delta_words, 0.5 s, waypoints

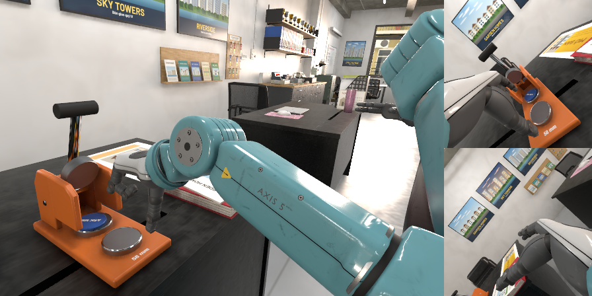R 500 108 836, -94 -8 -34, -34 4 94, 96, tips 15 -12 123, 21 106 124, 4 106 125. L -145 229 387, -31 93 20, 78 37 -50, 61, tips 15 5 124, 15 -98 125, 6 -43 74. Camera 347, 1 30 95, 100 -4 0

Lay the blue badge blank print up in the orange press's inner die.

done
